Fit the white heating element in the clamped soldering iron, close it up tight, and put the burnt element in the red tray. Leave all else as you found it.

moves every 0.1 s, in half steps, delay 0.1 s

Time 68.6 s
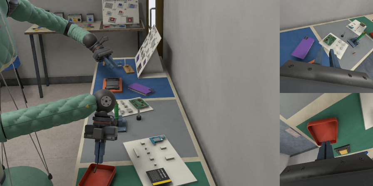C524 R462667474491588453598500482003e347622459 L464642657567556451442498419020e369616796

L499500611500486502500e445450550
L500498615500484502500e443446548
L499498611502486502500e446448542
L499500611502486504500e448446540
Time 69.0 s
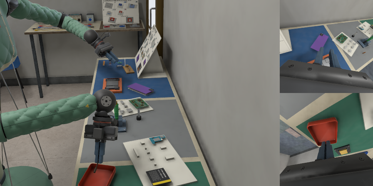C524 R462667474491588453598500482003e347622459 L464642682571558459452497413020e355604809

L499498611502486504500e451444535
L499500611502486502500e451444531
L499500611502486502500e452446527
L497498609502486502500e456446523
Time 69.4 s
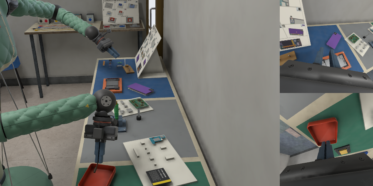C524 R462667474491588453598500482003e347622460 L465642707573560468461498408020e341590818

L497498609502486504500
L499498609502486504500
L499498611502486502500
L499500611502486502500
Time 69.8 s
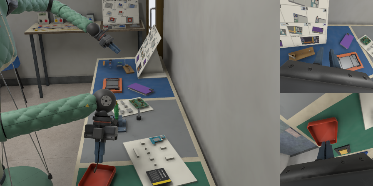C524 R462666474491588453598500482003e347622460 L465642728574562475470498405020e330576823

L497504609502484502500
L497510605500486502500
L497530587500488502500
L497548571502490502500
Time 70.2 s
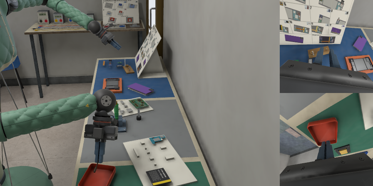C524 R462666474491588453598500482003e347622460 L465644752576564484480499402020e322565826

L498562542502494502500
L498564522
L497556508
L496540502
